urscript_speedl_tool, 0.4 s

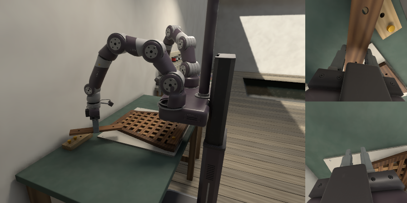R 81 436 1439, 0 100 0, 92 0 -39, 25. L -302 475 906, 0 100 -1, -28 1 96, 49. Base. Camera 566, 0 33 94, 100 -1 0

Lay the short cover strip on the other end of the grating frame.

speedl(in_tool([0.001, 0.000, 0.000, 0.00, 0.00, 0.00]), a=5) # right
rq_move(188) # right
speedl(in_tool([-0.158, 0.192, 0.000, -0.01, 0.01, -0.74]), a=5) # left
rq_move(148) # left
set_base([0.000, 0.000, 0.000])
